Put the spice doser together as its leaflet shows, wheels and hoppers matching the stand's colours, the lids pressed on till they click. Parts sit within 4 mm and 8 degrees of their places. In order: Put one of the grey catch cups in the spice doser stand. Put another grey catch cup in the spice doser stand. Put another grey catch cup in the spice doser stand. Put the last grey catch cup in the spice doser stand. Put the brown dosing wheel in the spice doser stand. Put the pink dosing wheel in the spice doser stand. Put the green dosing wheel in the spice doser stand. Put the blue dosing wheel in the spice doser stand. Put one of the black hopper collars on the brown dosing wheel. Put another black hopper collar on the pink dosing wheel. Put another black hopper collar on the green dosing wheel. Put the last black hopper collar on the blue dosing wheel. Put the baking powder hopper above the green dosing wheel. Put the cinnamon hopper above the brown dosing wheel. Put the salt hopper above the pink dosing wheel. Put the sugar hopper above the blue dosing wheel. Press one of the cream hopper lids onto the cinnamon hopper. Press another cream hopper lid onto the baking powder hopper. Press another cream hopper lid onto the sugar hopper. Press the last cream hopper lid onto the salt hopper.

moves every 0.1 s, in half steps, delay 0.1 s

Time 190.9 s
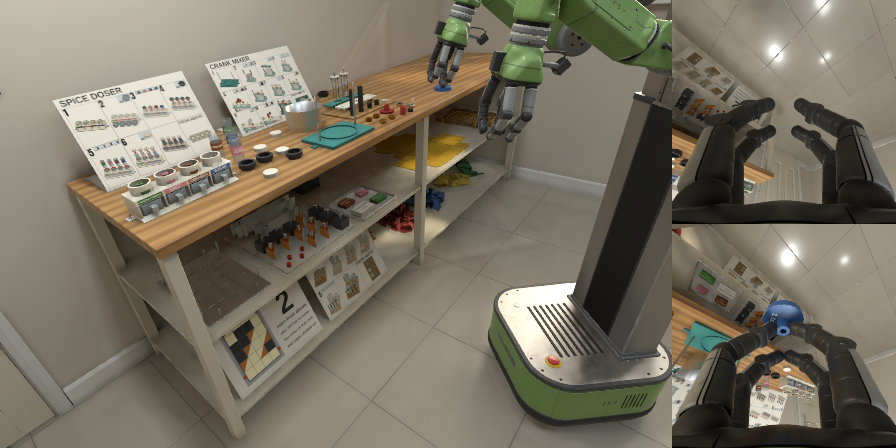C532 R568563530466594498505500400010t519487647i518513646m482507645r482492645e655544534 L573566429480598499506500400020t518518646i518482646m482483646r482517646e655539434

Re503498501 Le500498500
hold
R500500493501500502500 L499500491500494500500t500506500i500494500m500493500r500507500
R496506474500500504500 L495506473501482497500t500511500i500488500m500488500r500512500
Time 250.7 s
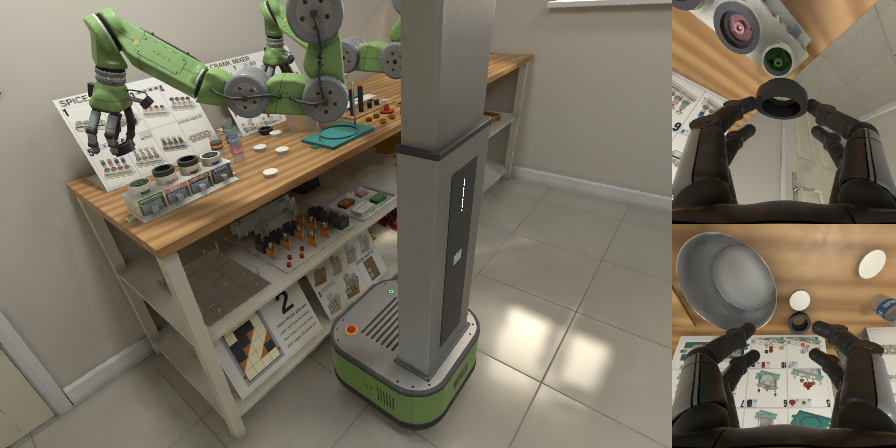C532 R442578620486598512434500425062t519461647i518539646m482539647r482461647e511549577 L361570477465594501498500400051t518530645i518463648m482457647r482543647e451548475

hold
hold
hold
hold
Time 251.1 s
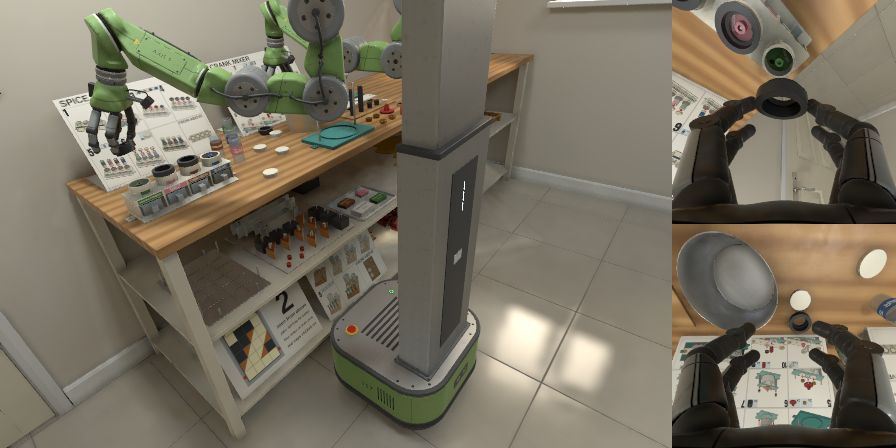C532 R441579620486598512434500425062t519461647i518539646m482539647r482461647e511549577 L360571477465594501498500400051t518530645i518463648m482457647r482543647e451548475

hold
R495506503 L506506506500512500500
R481516504 L504516507500526500500
R465528504 L503524510502542499500
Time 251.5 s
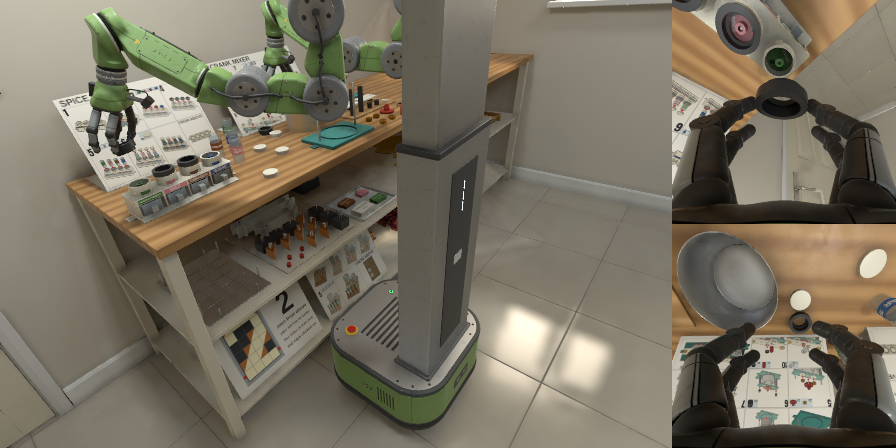C532 R441579620486598512434500425062t519461647i518539646m482539647r482461647e511549577 L361571478465594501496500400051t518530645i518463648m482457647r482543647e451548475

R456536508 L504524511501554497500
R449546512501502502500 L507526512501566497500
R449552512 L507528512501572497500
R455560511 L507530512501574497500
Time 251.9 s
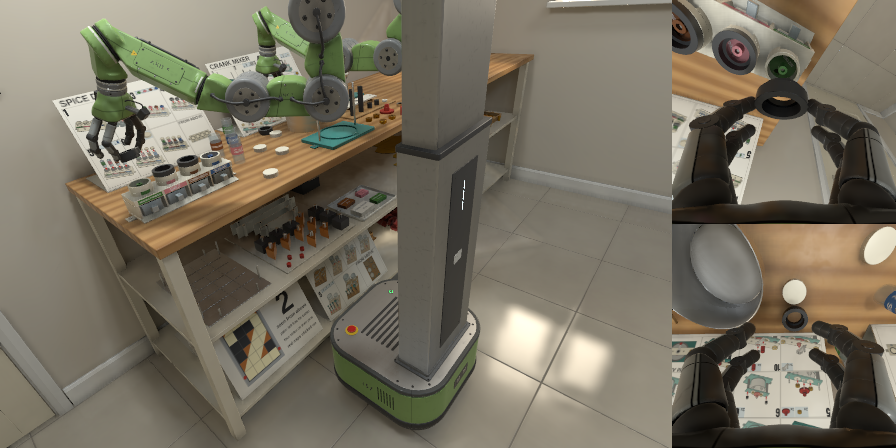C532 R432586622487598512434500425062t519461647i518539646m482539647r482461647e505550579 L361577480470594514460501408051t518530645i518463648m482457647r482543647e450550473

R463566508 L504532511501574497500
R478566506 L504534507500568500500
R489558504 L503534505500558500500
R497544502 L505530504499544498500
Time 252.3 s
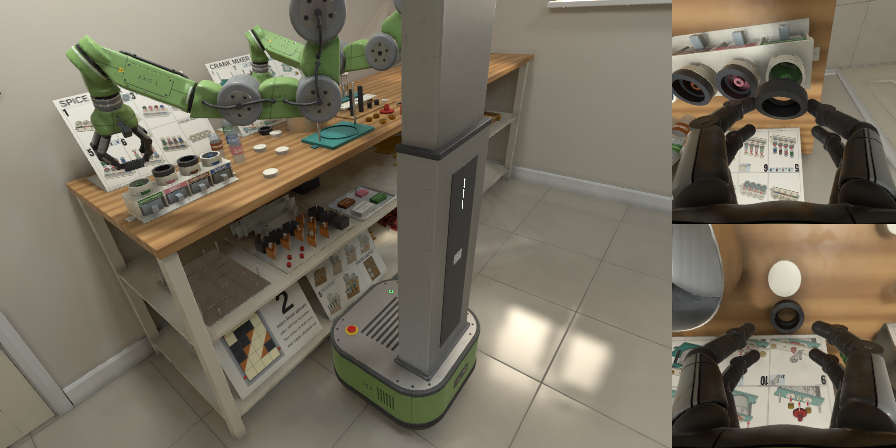C532 R424600624487598512433500425062t519461647i518539646m482539647r482461647e500552580 L362584483482595527420502439051t518530645i518463648m482457647r482543647e446551471

R503530501 L504524502500530500500
R504516500 L504514500500516500500
hold
hold
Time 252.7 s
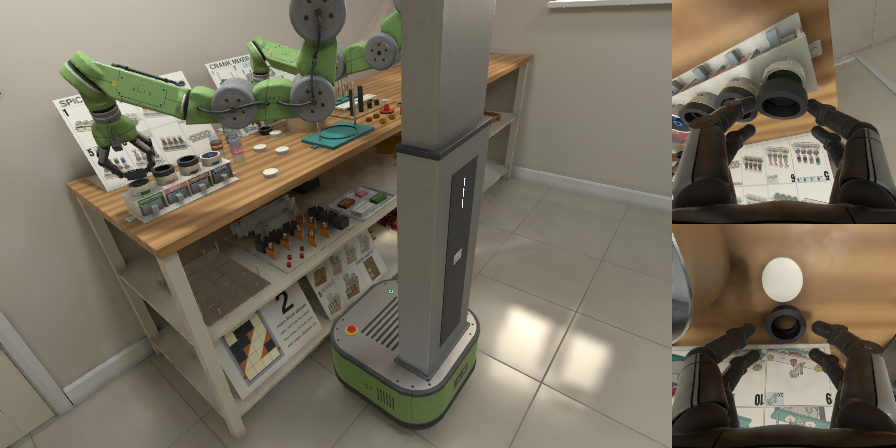C532 R423607624486598512434500425062t519461647i518539646m482539647r482461647e500555580 L362589483489595530408502460051t518530645i518463648m482457647r482543647e443552470

hold
L503498501
hold
hold
R502498499
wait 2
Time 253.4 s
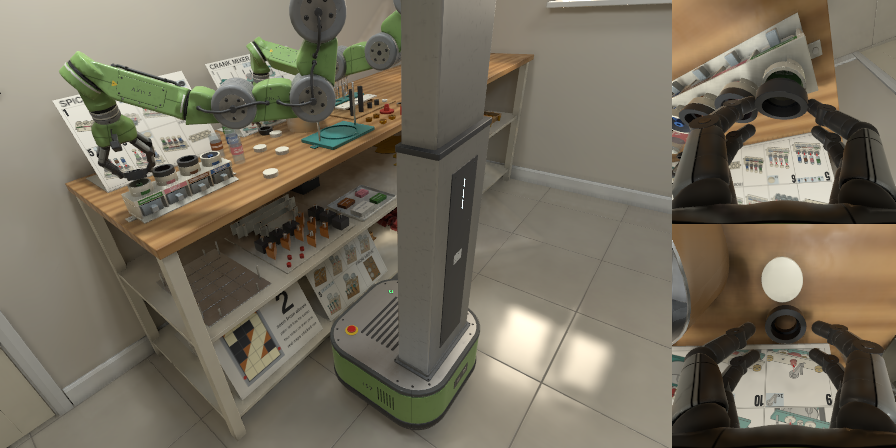C532 R423607624486598513434500425062t519461647i518539646m482539647r482461647e500555580 L362589483489595530408502460051t518530645i518463648m482457647r482543647e443552470

hold
R502512499 L502508499502500499500
R499526498500502500500 L498516501
R498534497 L497514507502500499500
R501534497 L497504511503500501500
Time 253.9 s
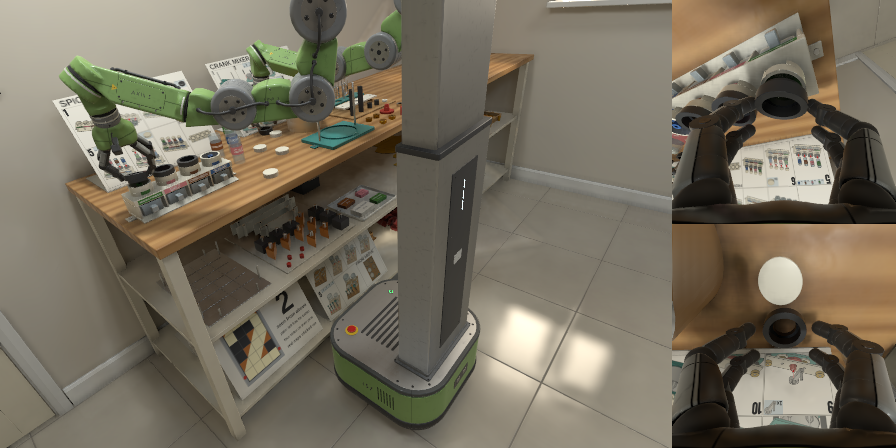C532 R422610624486598513433500426062t519461647i518539646m482539647r482461647e500556580 L362592483490595531408503460051t518530645i518463648m482457647r482543647e442553470

R504528500 L500500504515500505500
R504518500 L506500494525500511500
R504508500 L509504488532500514500
L510504485532500514500
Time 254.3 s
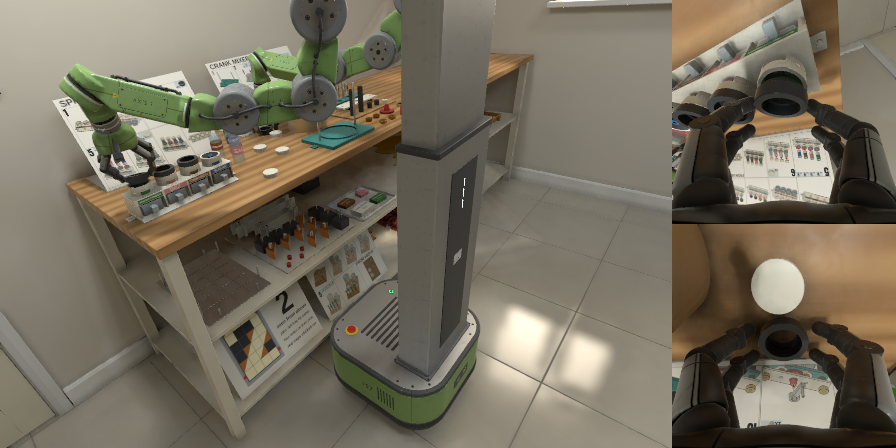C532 R422616623486598513433500426062t519461647i518539646m482539647r482461647e500557580 L361592484486590541408504461051t518530645i518463648m482457647r482543647e444555468

L507506489522500510500
L508508493
L503506498
hold
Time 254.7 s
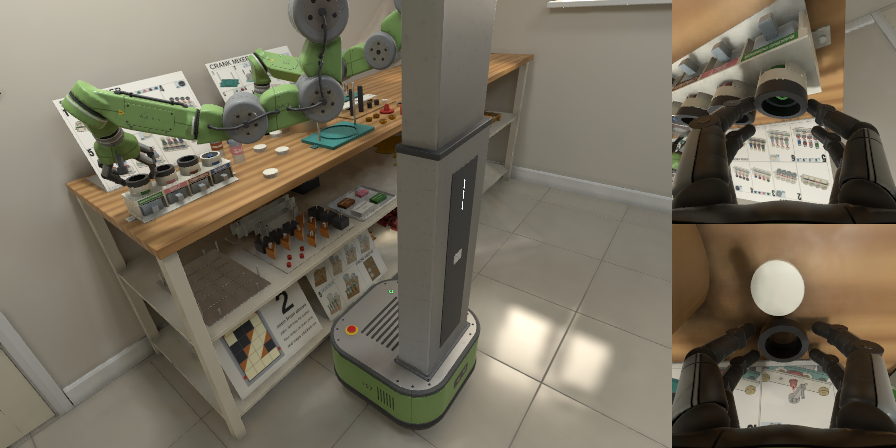C532 R422616623486598513433500426062t519461647i518539646m482539647r482461647e500558580 L362594482481583553408504461051t518530645i518463648m482457647r482543647e448559465

hold
R502498499
Rt500510500i500490500m500491500r500509500
Rt500513500i500487500m500487500r500512500
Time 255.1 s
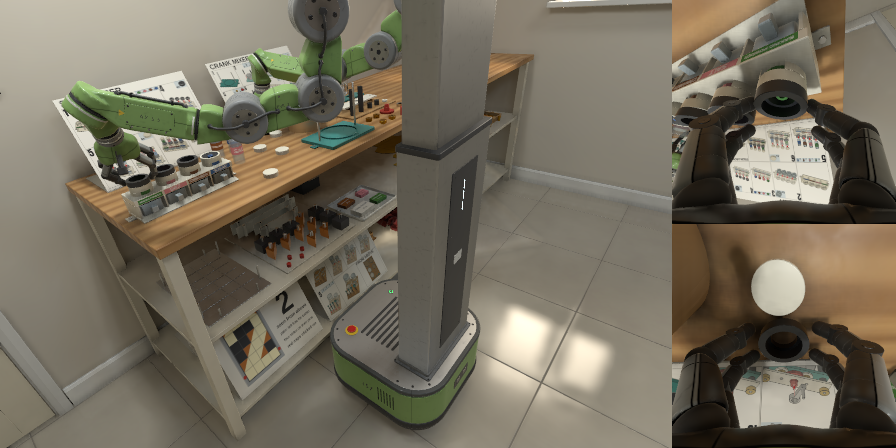C532 R422616624486598513433500426062t519461647i518539646m482539647r482462647e500558580 L362594482481583553408504461051t518530645i518463648m482457647r482543647e448559465

Rr500511500
hold
Rt500507499i500493500m500492499r500507500
Rt500509498i500489499m500489498r500511499
Rt500512497i500486498m500486497r500514498
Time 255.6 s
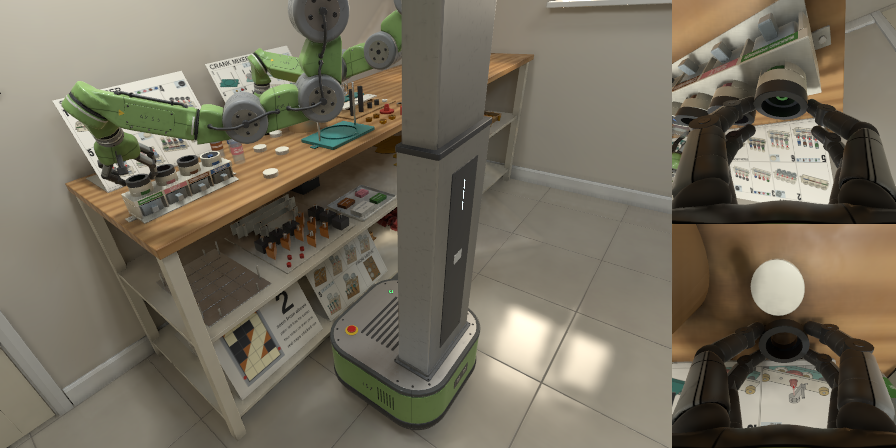C532 R422616623486598513433500426042t519471647i518530647m482530647r482470647e500557580 L362594482481583553408504461051t518530645i518463648m482457647r482543647e448559465

Rt499513496i500484497m500483496r500516497
Rt499514495i500482496r500517496
Rt499515494m500483495
hold
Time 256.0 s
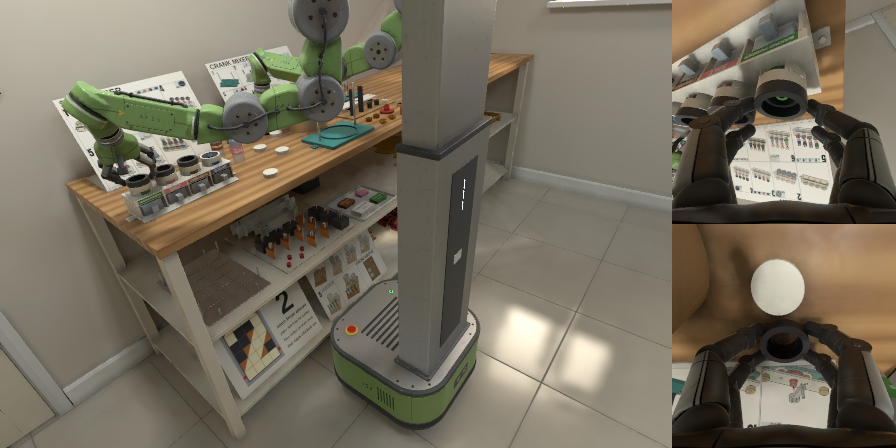C532 R422616623486598513433500426040t518473647i518529648m482529647r482472648e500557580 L362594482481583553408504461051t518530645i518463648m482457647r482543647e448559465

hold
hold
Lt500501501i500510499
Lt500499500i500501500
Lt500501500i500499500m500499500r500501500
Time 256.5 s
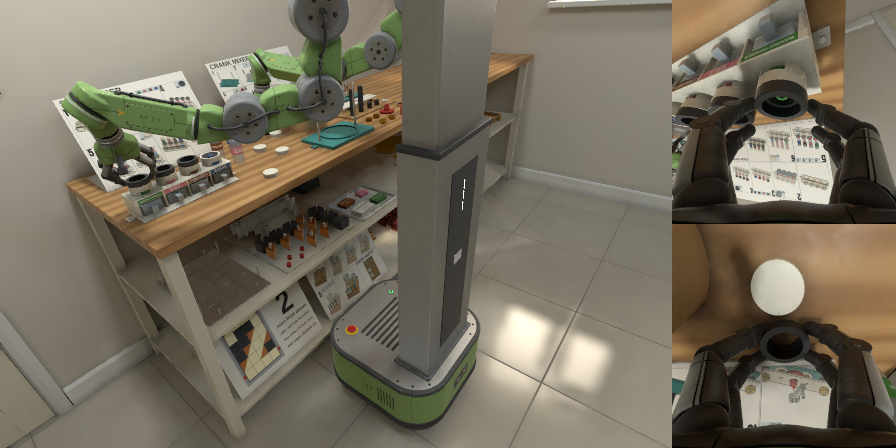C532 R422616623486598513433500426040t518473646i518529648m482530647r482472648e500557580 L362594482481583553408504461053t518531646i518463648m482457647r482543647e448559465

Lt500500499i500498500m500498500r500502500
R503492501 L504488502m500499500r500501500
R503480501 L505464504i500499500m500501500r500499500
R504476500 L505458504m500502500r500498500
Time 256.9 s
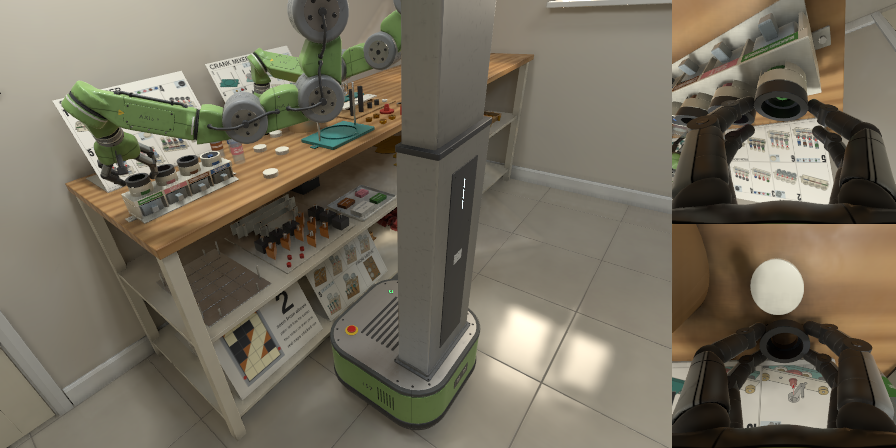C532 R422615623486598513433500426040t518473646i518529648m482530647r482472648e500557580 L362593482481583552408504461056t518532645i518461648m482456647r482544647e448559465

R504484500 L504474502m500504500r500496500
Lt500506501m500504500r500496500
Li500500499m500504500
L503498501t500506501
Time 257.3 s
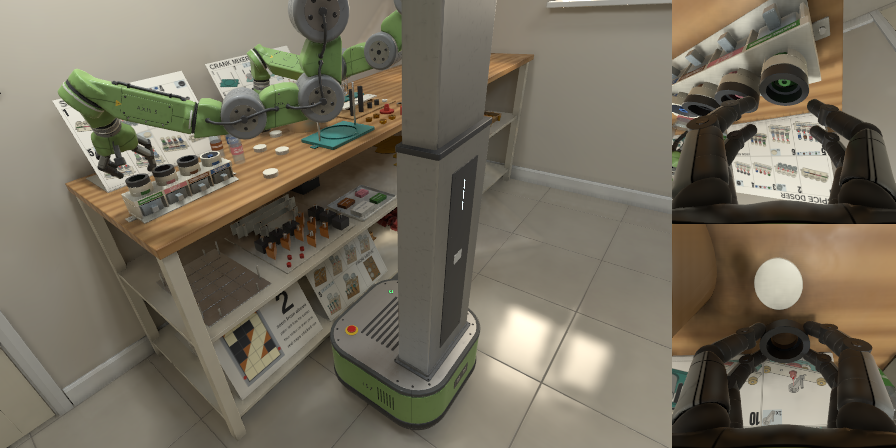C532 R422613623486598513433500426040t518473646i518529648m482530647r482472648e500557580 L362588483481583552408504461058t518535645i518460648m482459647r482541647e447557465

hold
R504494500 L506492506t501498501i500503500m500503500r500497500
R504472500 L512472535500498500500t501495501i500505500m500505500r500495500
R507448500 L518452573497498499500m500505500
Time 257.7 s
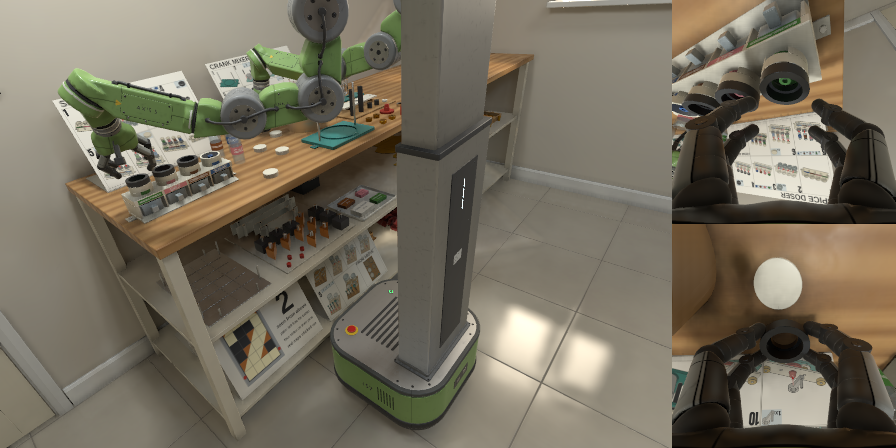C532 R422612623486598513433500426040t518473646i518529648m482530647r482472648e500557580 L362588484481583552408504461060t518537646i518462647m482462647r482539647e447557465

R512430500 L527448607495498499500t500495500i500505500m500505500r500495500
R516424500500500500500 L531458626495496499500i500505499m500505499r500495499
R520420498501500502500 L533468637495496499500t500487497i500519496m500519496r500481496
R526422496 L533474637493496497500t500497499i500505499m500505499r500495499
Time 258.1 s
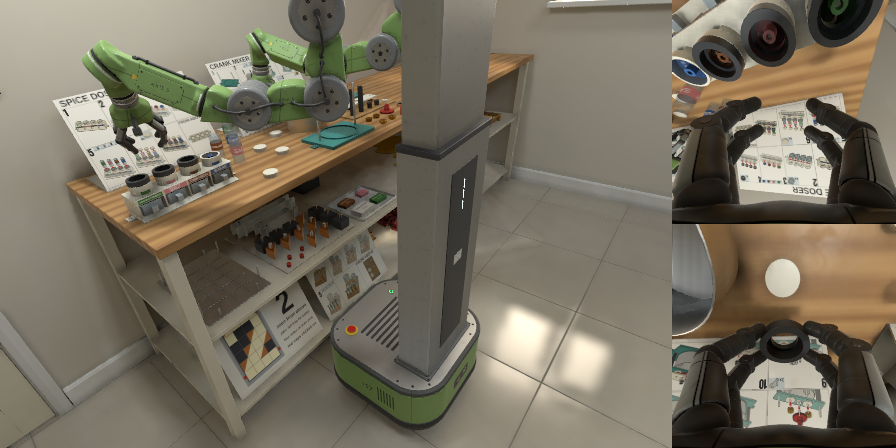C532 R424598623485598513433500426040t518473646i518529648m482530647r482472648e500554580 L367579506480585549409503458047t519531647i518468647m482468646r482532647e451555473

R535426496503500501500 L533478637493494497500t500502501i500498501m500497501r500502501
R545430497503500501500 L533482637493494497500
R555442495504500502500 L534484638493494497500t500504501i500495501r500505501
R564450494503500505500 L534486638492494498500m500498500
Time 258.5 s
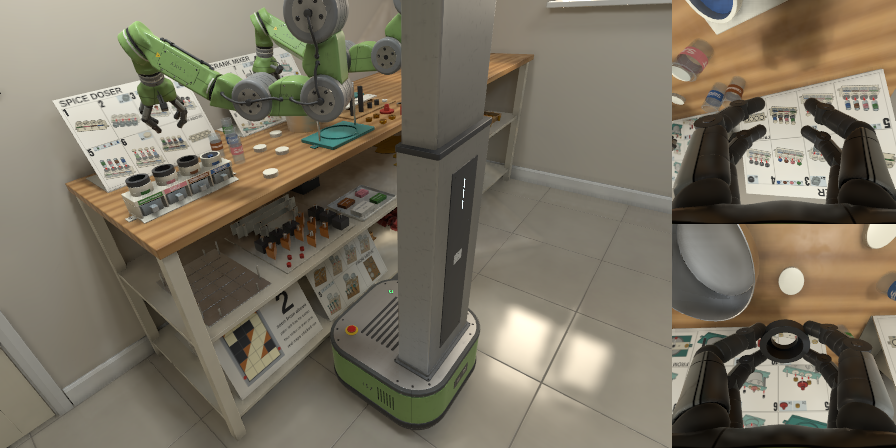C532 R431583623483597515433500426040t518473646i518529648m482530647r482472648e504551579 L373575534481588543411503455044t519531647i518470647m482470647r482530647e452553485

R575466493506498506500e556512481 L535488640493494500500e497492541
R580476494506498506500 L535492640493494500500e488486577
R584490492507500508500 L534494638492494498500
R584498492507500508500 L532498639492494498500
